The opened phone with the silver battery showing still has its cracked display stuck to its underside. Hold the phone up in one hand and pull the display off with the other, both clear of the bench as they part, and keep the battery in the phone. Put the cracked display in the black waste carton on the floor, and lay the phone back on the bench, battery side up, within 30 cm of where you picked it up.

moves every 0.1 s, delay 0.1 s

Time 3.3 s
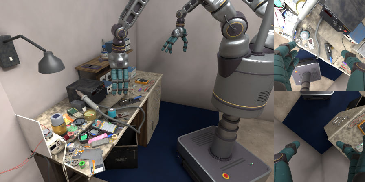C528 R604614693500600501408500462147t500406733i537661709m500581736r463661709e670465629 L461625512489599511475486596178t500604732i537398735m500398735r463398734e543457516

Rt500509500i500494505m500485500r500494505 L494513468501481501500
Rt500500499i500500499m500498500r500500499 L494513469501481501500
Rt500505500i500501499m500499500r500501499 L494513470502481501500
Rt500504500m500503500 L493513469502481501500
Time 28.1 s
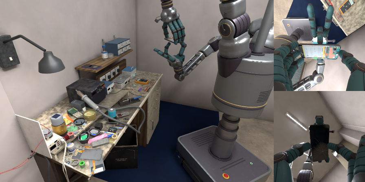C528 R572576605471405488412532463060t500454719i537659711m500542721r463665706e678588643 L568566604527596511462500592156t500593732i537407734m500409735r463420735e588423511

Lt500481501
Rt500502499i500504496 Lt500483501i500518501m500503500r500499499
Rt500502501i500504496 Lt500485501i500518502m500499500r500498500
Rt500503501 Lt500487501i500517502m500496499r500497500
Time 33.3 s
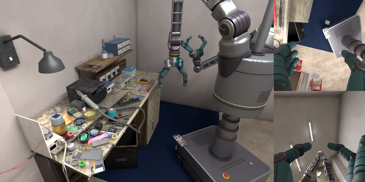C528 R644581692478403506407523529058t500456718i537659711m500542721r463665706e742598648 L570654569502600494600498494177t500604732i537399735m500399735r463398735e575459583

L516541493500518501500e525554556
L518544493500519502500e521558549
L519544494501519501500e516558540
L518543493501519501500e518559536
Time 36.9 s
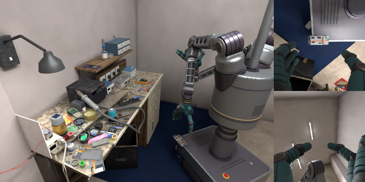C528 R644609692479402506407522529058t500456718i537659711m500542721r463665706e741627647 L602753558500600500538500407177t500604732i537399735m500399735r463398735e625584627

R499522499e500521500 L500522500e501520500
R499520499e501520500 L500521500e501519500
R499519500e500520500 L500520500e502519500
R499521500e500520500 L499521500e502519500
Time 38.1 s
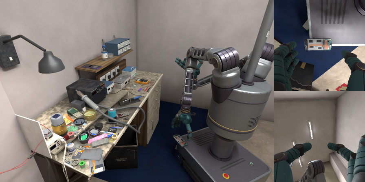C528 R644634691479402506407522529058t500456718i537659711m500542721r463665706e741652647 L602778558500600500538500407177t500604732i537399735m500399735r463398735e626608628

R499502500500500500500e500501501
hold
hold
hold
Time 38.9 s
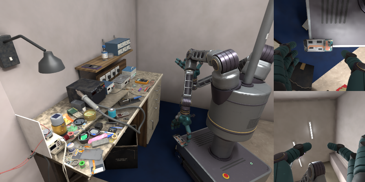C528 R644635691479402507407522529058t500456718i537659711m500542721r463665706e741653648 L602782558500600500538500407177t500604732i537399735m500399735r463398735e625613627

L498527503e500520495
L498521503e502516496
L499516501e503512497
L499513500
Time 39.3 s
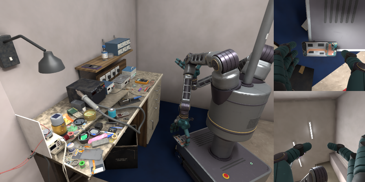C528 R644635691479402507407522529058t500456718i537659711m500542721r463665706e741653648 L601795560500600501538500408177t500604732i537399735m500399735r463398735e623621625

L499512500
L500512500e493506497
L500508500
hold
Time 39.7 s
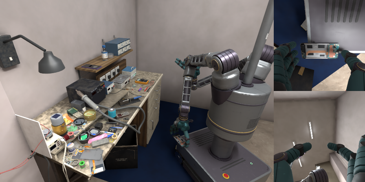C528 R644635692479402507407522529058t500456718i537659711m500542721r463665706e741653648 L601799560500600501538501408177t500604732i537399735m500399735r463398735e622625623

hold
Lt500497500i500502500m500502500r500503500
Lt500495500i500504500m500504500r500505500
Lt500495500
Li500504500m500504500r500505500
Lt500498500i500504500m500504500r500505500
Lt500498500i500504500m500504500r500505500
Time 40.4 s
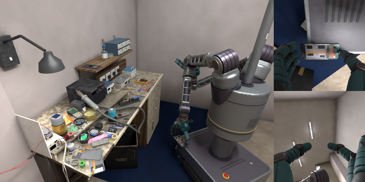C528 R644635691479402507407522529058t500456718i537659711m500542721r463665706e741653648 L601801560500600501538501408167t500599732i537404735m500404735r463405735e621625623

Lt500498500i500504500m500504500r500505500
Lt500497500i500505500m500504500r500505500
Lt500497500m500505500r500505500
Lt500497500i500505500m500505500r500505500
Lt500497500i500505500m500505500r500505500
Lt500496500i500505500m500505500r500505500
Lt500499500i500505500m500505500r500506500
Lt500501500i500505500m500505500r500501500
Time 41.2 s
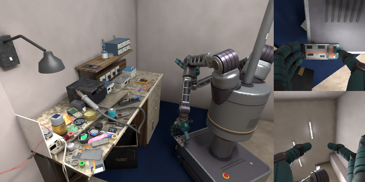C528 R644635691479402507407522529058t500456718i537659711m500542721r463665706e741653648 L601800560500600501538501408151t500594732i537414735m500415735r463416734e621625623

Li500505500m500505500
Li500501500m500505500
Lm500505500
Li500499500m500505500
Lm500506500
hold
Lm500506500
Lm500506501
Lm500506501
Lm500506501
hold
Lt500492500i500502500m500501500r500502500
Lt500488500i500503500m500503500r500504500
Lt500486500i500505500m500504500r500505500
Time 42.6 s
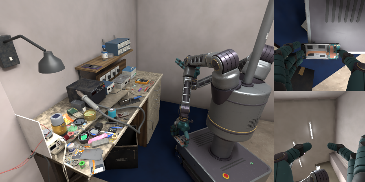C528 R644635691479402507407522529058t500456718i537659711m500542721r463665706e741653648 L601800561499600502538502408143t500595732i537416734m500424735r463416734e621625623

Lt500493500i500502500m500504500r500502500
Lt500494501
Li500501500r500501500
Lt500494501r500501501
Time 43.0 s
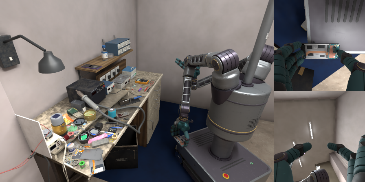C528 R644635691479402507407522529058t500456718i537659711m500542721r463665706e741653648 L601800560500600501538501408137t500587732i537419734m500422734r463420734e621625623

Li500502501m500505501
L501504500t500493501m500506501r500502501
L505504496t500494500m500506500r500501500
L511504490t500495500m500505500e500506498
L516504487e494506497
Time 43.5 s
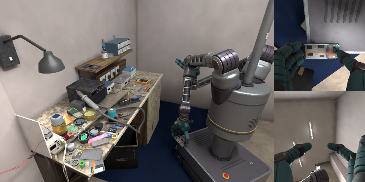C528 R644635691479402507407522529058t500456718i537659711m500542721r463665706e741653648 L602800560500600501538501408135t500585732i537419735m500421735r463420735e621625623

L518504485m500508500
L517504485
L517504485t500499501i500501500e499509497
L517504485e490507496
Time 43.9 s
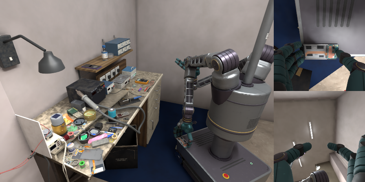C528 R644635692479402507407522529058t500456718i537659711m500542721r463665706e741653648 L608800555499600501538501408135t500583732i537420735m500419734r463420735e622627622

L517504484
L517504485i500501500
L515503487e497509496
L510504492t500499500
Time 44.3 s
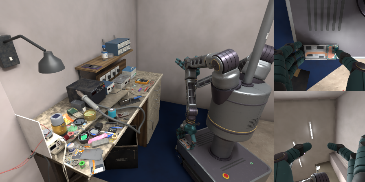C528 R644635692479402506407522529058t500456718i537659711m500542721r463665706e741653648 L614800549499600501538501408136t500583732i537420735m500419734r463420735e621630621

hold
hold
L501503499
L501502499t500499501i500499500m500507501r500499501
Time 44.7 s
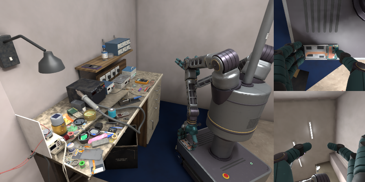C528 R644635691479402507407522529058t500456718i537659711m500542721r463665706e741653648 L616800547499600501538501408135t500583732i537420735m500420734r463421735e620631621

L500496500t500509502i500491501m500497502r500492501
L499486500t500524502i500482502m500478503r500481502
L495474502t500529501i500468500m500470501r500467500
L490466505500501500500t500524499i500474499
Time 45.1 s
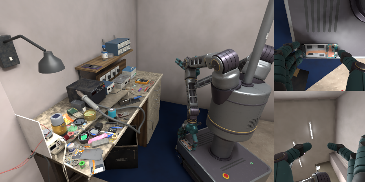C528 R644635691479402507407522529058t500456718i537659711m500542721r463665706e741653648 L616796547499600501538501408161t500597735i537407737m500408737r463408737e619629622

L483468510500506501500i500482498m500484498r500482498
L477475516500511502500t500509498m500489498r500493499e510470510
L474487520500516503500t500508498r500497499e521480508
L473496522500518503500t500505498e526489506
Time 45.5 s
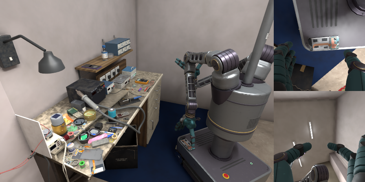C528 R644635691479402506407522529058t500456718i537659711m500542721r463665706e741653648 L609784552498600502528502404202t500617733i537384735m500385735r463384735e619617625

L473502523500519504500t500501500
L472503523501519505500t500499500
L472502523501519505500
L473501522501519505500
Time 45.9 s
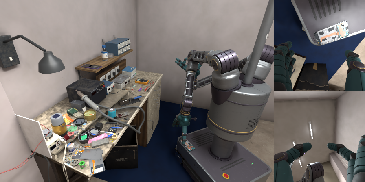C528 R644635691479402507407522529058t500456718i537659711m500542721r463665706e741653648 L598784561494600503501503400202t500619732i537383735m500383735r463383734e628614627

L473501524501519505500
L473502523501518505500e518504499
L472502523501518505500e506500500
L473502522501519505500e495498500
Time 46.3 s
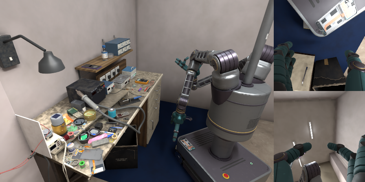C528 R644635692479402507407522529058t500456718i537659711m500542721r463665706e741653648 L587784571490599506473503404202t500619732i537383735m500383735r463383734e635614627

L473502522502519505500e495500500
L474502522502518505500e492499500
L474502522502518505500e493500500
L475503522501518505500e491500499
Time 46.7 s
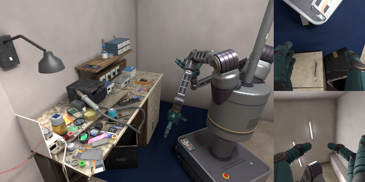C528 R644635692479402507407522529058t500456718i537659711m500542721r463665706e741653648 L576784580486598511448502415202t500619732i537383735m500383735r463383734e631614627

L478506521501519504500e493503499
L481509521501519504500e494506498
L486513519501518504500e491509497
L489515518502518505500e487508497
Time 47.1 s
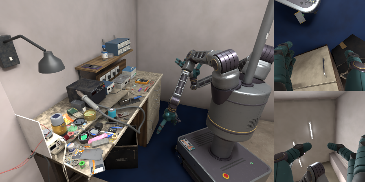C528 R644635692479402507407522529058t500456718i537659711m500542721r463665706e741653648 L568787589485598516426499433202t500619732i537383735m500383735r463383734e626614627

L493519517502518505500e486510496
L496522517502518504500e487512495
L499524516501518504500e488514494
L501525514501518504500e488515494
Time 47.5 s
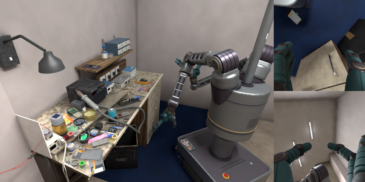C528 R644635692479402507407522529058t500456718i537659711m500542721r463665706e741653648 L565794597484596522411495455202t500619732i537383735m500383735r463383734e620618625

L502526514501518504500e487516493
L502526515502519504500e485517492
L502527516502519504500e484517491
L503529514501518503500e481519489
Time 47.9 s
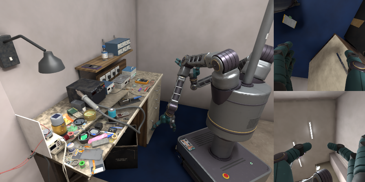C528 R644635692479402507407522529058t500456718i537659711m500542721r463665706e741653648 L566805603485595527402490482202t500619732i537383735m500383735r463383734e615625622

L506537512501517503500e477524485
L509545510501515503500e472530480
L514552508502511501500t500498501e468534475
L518554509502509500500t500492504e466535471
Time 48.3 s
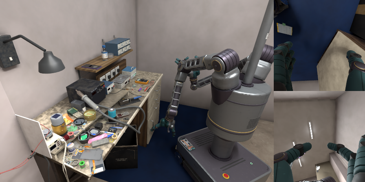C528 R644635691479402507407522529058t500456718i537659711m500542721r463665706e741653648 L567820605485594530401484502202t500629728i537383735m500383735r463383734e606635616

R499501500 L520555507t500489505e465537466
L517552496t500496502e467537463
L514546494500501498500t500499500e471534463
R499501500 L512540495t500501500e477531465
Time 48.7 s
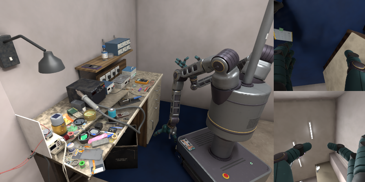C528 R644635691479402507407522529058t500456718i537659711m500542721r463665706e742653648 L575842607486594532402483508202t500619732i537383735m500383735r463383734e595651603

L507530497e481524471
L504523497e479518472
L501518499e472514469
L500516499e470513466
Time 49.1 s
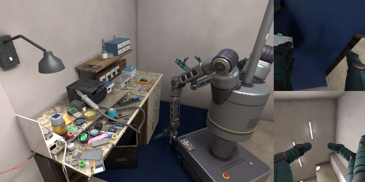C528 R644635692479402507407522529058t500456718i537659711m500542721r463665706e742653648 L578853606487594532402483508202t500620732i537383735m500383735r463383734e588662591

L499511499e478508476
L500504500
R499501500
hold
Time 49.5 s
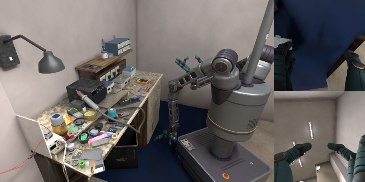C528 R644635692479402507407522529058t500456718i537659711m500542721r463665706e742653648 L578857606487594532402484508202t500619732i537383735m500383735r463383734e581666583

hold
hold
L501501500
L502501500
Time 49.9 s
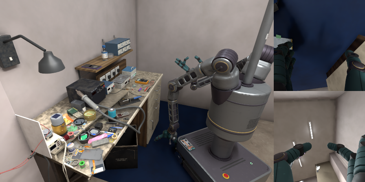C528 R644635692479402507407522529058t500456718i537659711m500542721r463665706e741653648 L577857606488594532402484508202t500619732i537383735m500383735r463383734e580665582

hold
hold
hold
L500505499e492504488
L499509497e485508477
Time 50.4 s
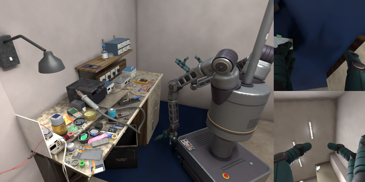C528 R644635692479402507407522529058t500456718i537659711m500542721r463665706e741653648 L578857606488594532402484508202t500619732i537383735m500383735r463383734e580665582

L498510497e482510472
L498509498e482510471
L498507498e483508472
L499505498e486507474
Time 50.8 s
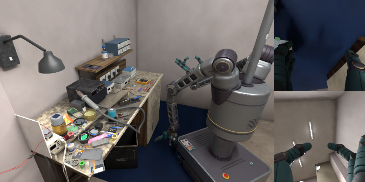C528 R644635692479402507407522529058t500456718i537659711m500542721r463665706e741653648 L578860605487594531402484508202t500619732i537383735m500383735r463383734e575669573

hold
hold
L500502500
hold
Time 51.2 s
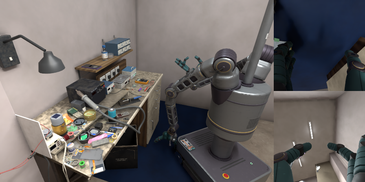C528 R644635692479402506407522529058t500456718i537659711m500542721r463665706e741653648 L577862605487594531402484508202t500619732i537383735m500383735r463383734e572671567

hold
hold
Le495502492
L500503500e493504486
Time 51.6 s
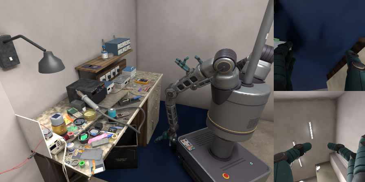C528 R644635692479402507407522529058t500456718i537659711m500542721r463665706e741653648 L577862605488594532402484508202t500619732i537383735m500383735r463383734e571671567

L499503499e494504487
L498502499
L496502498
L495503498
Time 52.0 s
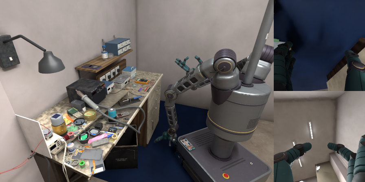C528 R644635692479402507407522529058t500456718i537659711m500542721r463665706e741653648 L577862604487594531402484508202t500619732i537383735m500383735r463383734e569672563

L493503497
L492502497
L494502498
hold
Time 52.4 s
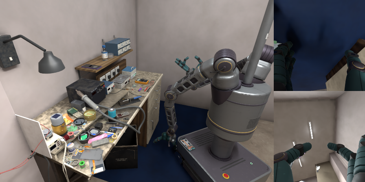C528 R644635692479402507407522529058t500456718i537659711m500542721r463665706e741653648 L574863603487594532402484508202t500619732i537383735m500383735r463383734e569673561

hold
hold
L502497500e500495509
L504494501e500491514
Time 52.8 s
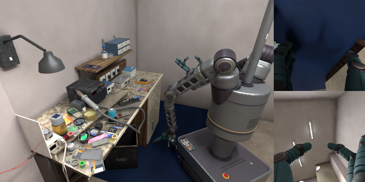C528 R644635692479402507407522529058t500456718i537659711m500542721r463665706e741653648 L574863603488594532402484508202t500619732i537383735m500383735r463383734e568673560

L506496503e504493516
L508501505e508498512
L507505504e504504499
L502505502e496507484
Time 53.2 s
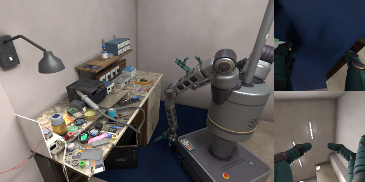C528 R644635692479402507407522529058t500456718i537659711m500542721r463665706e741653648 L576861604488594532402485508202t500619732i537383735m500383735r463383734e569671565

L499504500e493506480
L499502500e493504483
R499501500 Le495502489
L499502500501500499500
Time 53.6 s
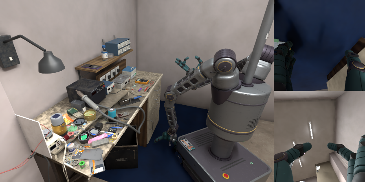C528 R644635692479402507407522529058t500456718i537659711m500542721r463665706e741653648 L577863605487594531402484508202t500619732i537383735m500383735r463383734e568673560

hold
hold
hold
hold
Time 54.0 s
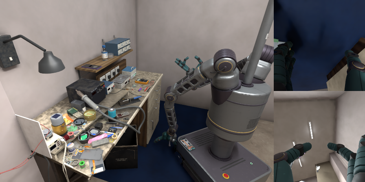C528 R644635692479402507407522529058t500456718i537659711m500542721r463665706e741653648 L576863604488594532402485508202t500619732i537383735m500383735r463383734e567674558

R499502500
L500502500
hold
hold
hold
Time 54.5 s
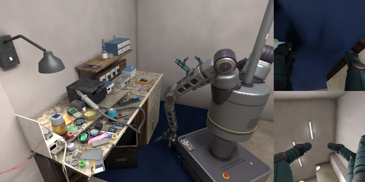C528 R644636692479402507407522529058t500456718i537659711m500542721r463665706e741653648 L576863604488594532402485508202t500619732i537383735m500383735r463383734e567674557

L499501501
hold
L498502500
L498502499
hold
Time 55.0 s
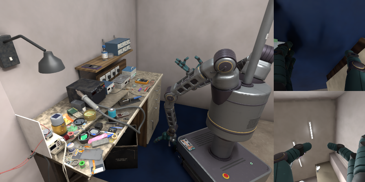C528 R644636692479402507407522529058t500456718i537659711m500542721r463665706e741653648 L576863605488594532402485508202t500619732i537383735m500383735r463383734e567674557

hold
hold
L497491500e494488513
L493481501t500497500i500503500m500503500r500503500e488477523
L488470502t500492500i500508500m500508500r500509500e483466531
